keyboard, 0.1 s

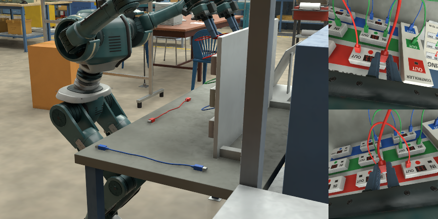R 193 205 1658, 42 88 -21, 47 -1 88, 15. L 297 206 1778, 42 88 -22, 46 0 89, 15. Base. Camera 555, 0 29 96, 100 0 0

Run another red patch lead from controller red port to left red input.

R> x15 L> x15 B -1 14 0.0
